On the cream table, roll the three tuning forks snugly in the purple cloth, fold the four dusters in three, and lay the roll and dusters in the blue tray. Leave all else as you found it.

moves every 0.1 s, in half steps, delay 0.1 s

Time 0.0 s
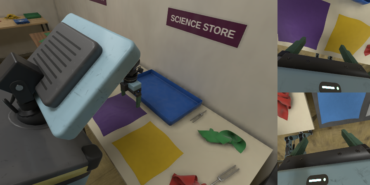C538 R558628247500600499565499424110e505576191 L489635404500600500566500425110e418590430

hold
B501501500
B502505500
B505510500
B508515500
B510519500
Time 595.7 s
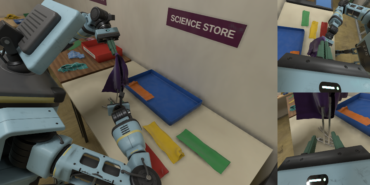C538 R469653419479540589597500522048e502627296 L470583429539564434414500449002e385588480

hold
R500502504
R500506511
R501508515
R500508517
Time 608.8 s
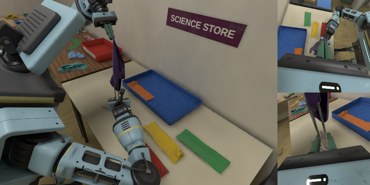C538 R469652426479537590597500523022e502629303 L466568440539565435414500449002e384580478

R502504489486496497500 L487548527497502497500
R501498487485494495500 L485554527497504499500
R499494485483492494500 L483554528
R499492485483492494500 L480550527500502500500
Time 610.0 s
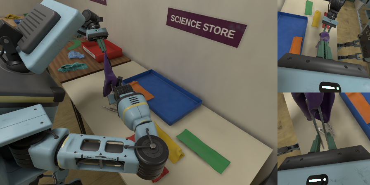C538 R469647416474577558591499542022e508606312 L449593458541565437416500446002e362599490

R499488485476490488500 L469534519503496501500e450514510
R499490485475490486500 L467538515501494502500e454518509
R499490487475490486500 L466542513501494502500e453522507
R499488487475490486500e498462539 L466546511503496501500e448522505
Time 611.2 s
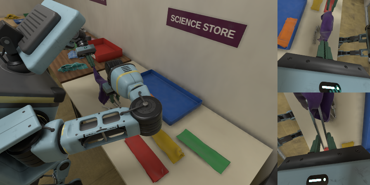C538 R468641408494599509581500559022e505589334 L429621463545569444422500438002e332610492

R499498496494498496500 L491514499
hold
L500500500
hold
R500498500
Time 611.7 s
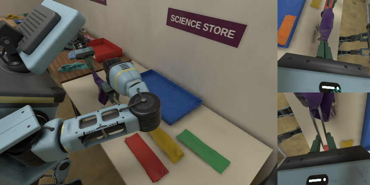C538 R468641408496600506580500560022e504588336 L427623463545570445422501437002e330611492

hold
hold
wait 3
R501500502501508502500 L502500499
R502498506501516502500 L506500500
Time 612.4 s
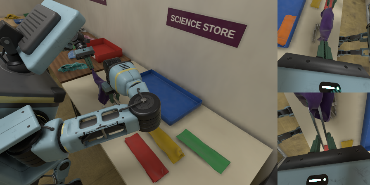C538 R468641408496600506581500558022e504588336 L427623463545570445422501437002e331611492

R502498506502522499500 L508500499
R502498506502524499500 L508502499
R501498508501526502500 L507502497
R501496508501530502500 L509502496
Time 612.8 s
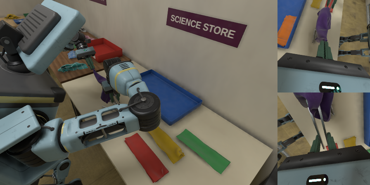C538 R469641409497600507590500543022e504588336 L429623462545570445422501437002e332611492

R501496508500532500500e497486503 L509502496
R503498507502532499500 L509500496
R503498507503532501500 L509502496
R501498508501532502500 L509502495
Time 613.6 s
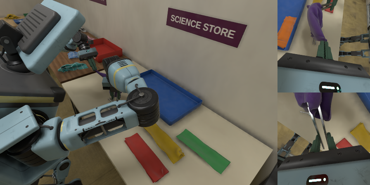C538 R469640413501600509600500493022e503585339 L433624460544571445422500437002e336611492

R500498504499532503500 L504504494
R500500504496532501500e494488511 L504506494500498500500
R500500504496532501500 L504506494500496500500e498500501
R500498504496534501500 L504506494500496500500e494498500
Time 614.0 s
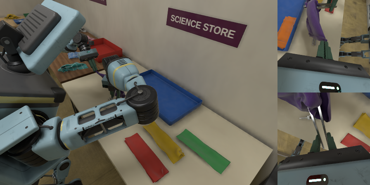C538 R469640413501600507596501472022e502583341 L434625459545571445423500436002e337612492

R500498504498534501500 L504504494500494500500
R500502504498534501500 L503508492500494500500
R500500504497534503500 L503508492500494500500
R499498503497532503500 L502508493500494500500
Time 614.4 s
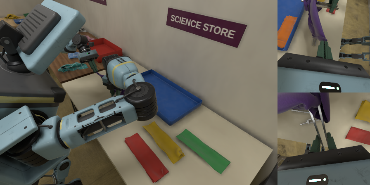C538 R469640414501600503584501446022e501582343 L435626458548571448426500433002e336612492

R499498503498530501500 L502508495500494500500
R499500503498528501500 L502508495500494500500
R499500503498526501500 L502508493500494500500
R499500503498522501500 L502506495
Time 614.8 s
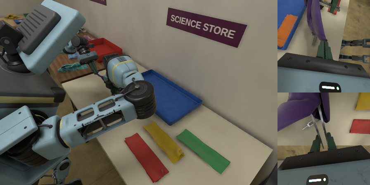C538 R469640415501600502573501432022e500582344 L435628456550571450429500430002e335612492

R499498503498518501500 L500504496500496500500
R501498502498514501500 L501504497
hold
R500500500500502500500 L500500500
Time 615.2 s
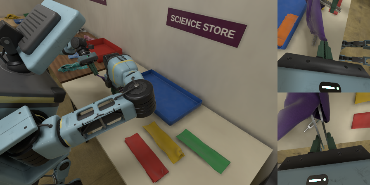C538 R469640415500600500566500425022e500582345 L435629456550571451430500429002e335613492

hold
hold
R500498500
hold
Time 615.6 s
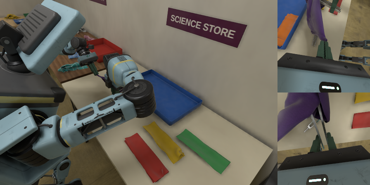C538 R469640415500600500566500424022e500582345 L435629456550571451430500429002e335613492

hold
hold
R500498500499494498500 L499498503
R499498498498486494500 L500496506497500499500
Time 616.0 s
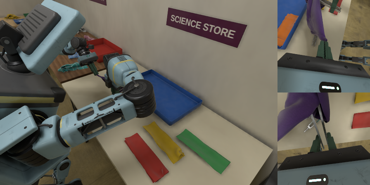C538 R469640415500600500567500426022e500582345 L435629456550571451430500429002e335613492

R499496498497480493500 L499496509497502499500
R499496498497478493500 L499496509
R500496496497476493500e494488507 L500494511500502500500
R500496496496474491500 L500494511499502498500
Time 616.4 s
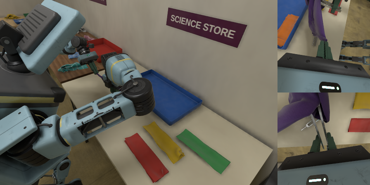C538 R469639415506600498578494437022e499581347 L435627458550570449429500430002e335612492

R500496496496472491500 L498494511499504498500
R499498496495470491500 L496494512497504499500
R501496497494468490500 L498494511
R501496497496468489500 L498496511499502498500
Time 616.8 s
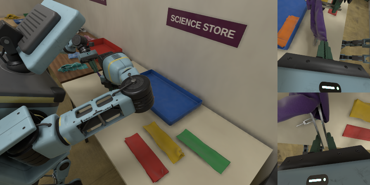C538 R469639414513599496589486457022e498579349 L435626461550569447427500431002e334612492

R500496496496468489500 L495494510499504498500
R500494496496470489500 L495494510497504499500
R500494496495470491500e494486502 L495498510
R501496497495470491500 L495498508497502499500
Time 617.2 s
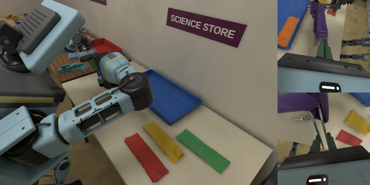C538 R469638413522597497596478482022e497577349 L434625463549567445426500433002e334613492

R501496497498472488500 L495498508
R501496497499472487500 L495500508499502498500
R503496497501474485500 L494500507499502496500
R503496497504474483500 L493500505497500497500
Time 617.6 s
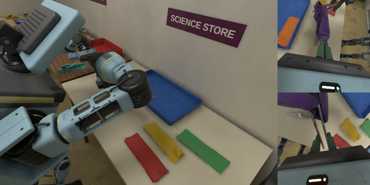C538 R470637412531595501595469499022e496575349 L433625465549566443425500434002e333613492

R503496497505474481500 L491500505497500497500
R503496497505472479500 L491500505497500497500
R504496499503472480500 L491500505497500497500
R504496499504472481500 L491500504495500498500
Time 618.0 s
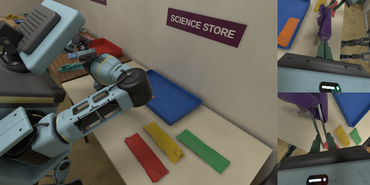C538 R470636412543589512588455517022e496573348 L431625466551563442425500434002e330614491

R505496496505472481500e498486490 L489500504
R505496496505472481500 L489500504497500497500
R505496496505474481500 L488498502497500497500
R504496499504476481500 L491500504497500497500
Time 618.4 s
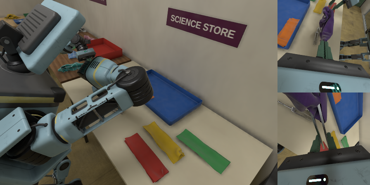C538 R471636411552582524575442532022e496571346 L428625466552561440425500434002e327614491

R504496499504476483500 L493500503497500497500
R504496499502478484500 L491500504497500497500
R503498497503482486500 L492500501
R503498497504484488500 L492500501497500499500
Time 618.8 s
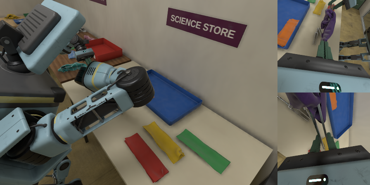C538 R472635411557574535561433542022e496570344 L427625467553559439424500434002e324614490

R504498499503486490500 L494500500497500499500
R502498499502488493500 L496500501
L496500501
hold
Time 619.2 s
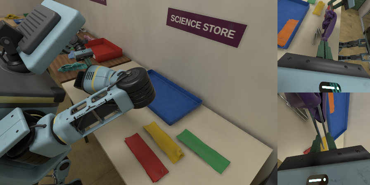C538 R473635411558571541554429546022e497570343 L426625467553558438424500434002e323614490

R500498500500500500500
hold
hold
R500500500
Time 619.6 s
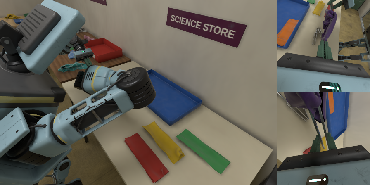C538 R473635411558571541554430546022e497570343 L425625467553558438424500434002e323614490

hold
L499500503
L497500503
L495500504
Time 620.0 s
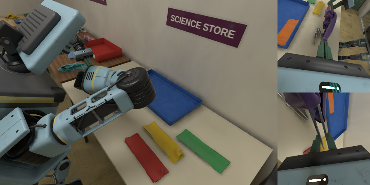C538 R473635411558571541554430546022e497570343 L425625468553558438424499434002e323614490

L496500506
L494500507
L494498507
L492498507
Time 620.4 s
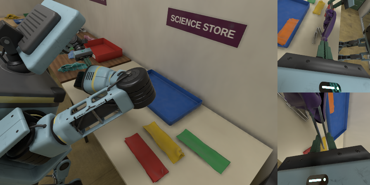C538 R473635411558571541554430546022e497570343 L424625469553558438424499434002e322614489

L493498509
L493500509
L493500509
L492498507e491492499
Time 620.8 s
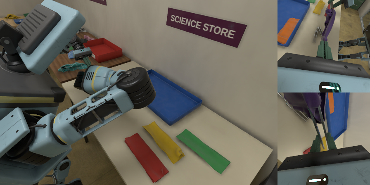C538 R473635411558571541554430546022e497570343 L422625471553558438424499435002e321614489

Re496494501 L492498507e489490500
L491500510
L491500510
L493498509
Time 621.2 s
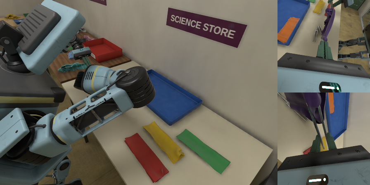C538 R473635411558571541554430546022e496569343 L420625473553557438424499435002e319613489

L493498509
L491498510
L491500510
L493500509
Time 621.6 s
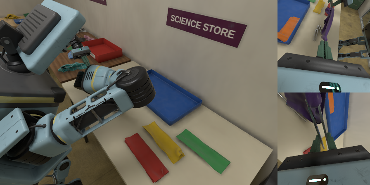C538 R473635411558571541554430546022e496569343 L419624474553557438424500435002e318612489

L493500509
L491500510
L491500510
L491498510
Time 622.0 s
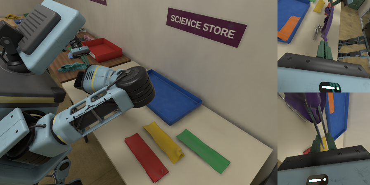C538 R472635411558571541554429546022e496569343 L417624476553557438424499435002e317612488

L492498512
L494498511
L493498509
R500500500500500500500 L502500499
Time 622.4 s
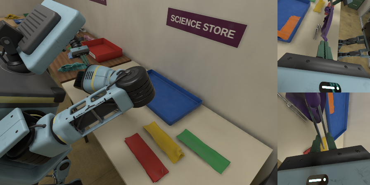C538 R472635411558571541554429546022e496569343 L416624477553557438424499435002e316612488

L503500497
hold
hold
hold
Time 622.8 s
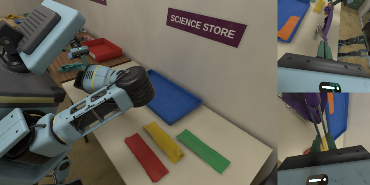C538 R472635411558571541554429545022e496569343 L417624476553557438424499435002e317612488

hold
hold
hold
hold
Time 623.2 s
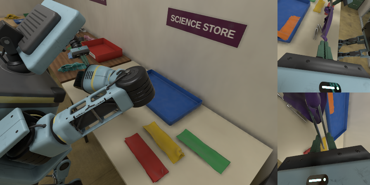C538 R472635411558571541554429545022e496569343 L417624476553557438424499435002e317612488

hold
hold
hold
hold
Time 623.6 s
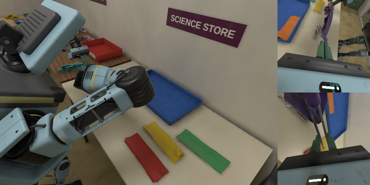C538 R472635411558571541554429545022e496569343 L417624476553557438424499435002e317612488

hold
hold
hold
hold
R500494496 L507482495
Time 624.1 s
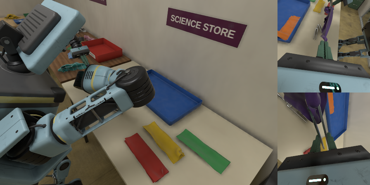C538 R472635411558571541554429545022e496569343 L417624476553557438424499435002e317612488

R502488493 L515464488
R501486491 L523452482503502501500
R499486492 L528446478
R497482493 L534444476503504501500
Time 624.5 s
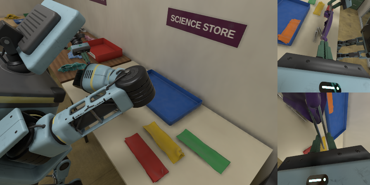C538 R472632410558571541554429546022e496568342 L422615473552558438424500435002e323611490

R497480493 L537444473505504502500
R497482493 L541448472505504502500
R496484495 L542452475503504503500e557474508
R495484498 L546458480503506501500e564478505
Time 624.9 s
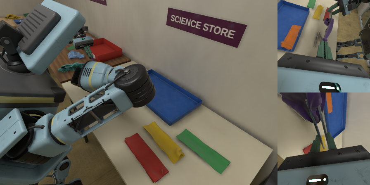C538 R471628408558571541554429546022e496565340 L431603467549561438421500438002e336607493

R494484496 L550462485504508500500e572476502
R496484495 L560466490505510502500
R496484495 L571468494505510502500
R496486495 L577472500505512502500
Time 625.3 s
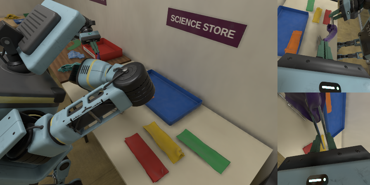C538 R470625408558571541554429546022e495564339 L443596465544564437417500444002e354601492

R495488498 L577476505505512502500
R495488498 L573484506505512502500
R494490496 L567494506505512502500
R493490494 L566510509503512501500
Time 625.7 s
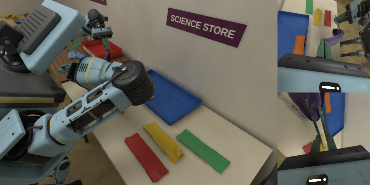C538 R469622407558571541555430545022e495562338 L460593466535567434412500453002e374595486

R493490494 L567528513502512499500
R493492494 L563544512502514499500
R494494496 L559554514502512499500
R494494496 L550558513502510499500
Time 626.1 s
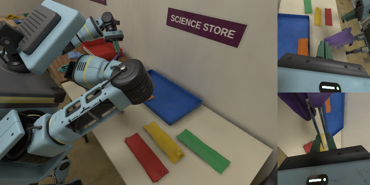C538 R468621406558571541554429545022e494561338 L472601469529567431408500461002e391592476

R497494497 L540560510502510499500
R497496497 L526560507502508499500
L512558504502506499500
L501562504500506500500
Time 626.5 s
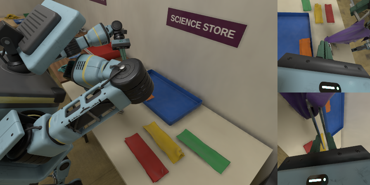C538 R468620405558571540555429545022e494561338 L478614469524567430405500468002e401593468

L496566501500504500500
L495568498500504500500e483542517
L495566498e484536519
L495556498500502500500e485532512
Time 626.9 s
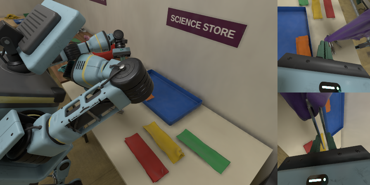C538 R468620405558571540555429545022e494560338 L477628469521567429404500471002e399601470

L494546496
L495528498
hold
L499502503
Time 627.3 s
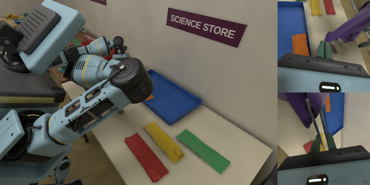C538 R468620405558571540554429545022e494560338 L476635468521567428404500472002e396606472

hold
hold
hold
hold
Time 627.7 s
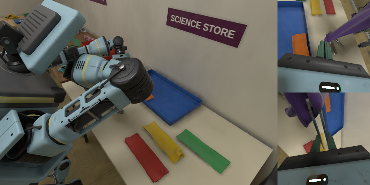C538 R468620405558571540554429545022e494560338 L476635468521567428404500472002e396606472

hold
hold
hold
hold
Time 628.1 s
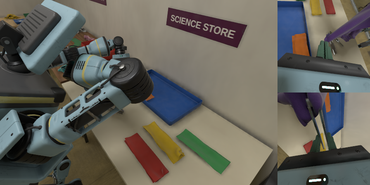C538 R468620405558571540554429545022e494560338 L476635468521567428404500472002e396606472

hold
hold
hold
hold
